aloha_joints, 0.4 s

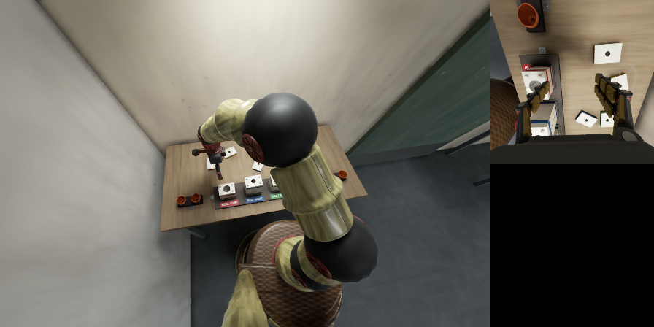R joints -41 12 32 96 0 41 118, 433 352 965, -1 -1 -100, 97 23 -1, 98. Torso joints 249. Camera 42 199 1722, 49 2 -87, 5 -100 0
[-0.717, 0.204, 0.561, 1.667, -0.001, 0.713, 2.053, 0.75, 0.249]

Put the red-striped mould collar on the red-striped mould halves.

[-0.710, 0.439, 0.511, 1.426, -0.004, 0.761, 2.031, 0.75, 0.249]
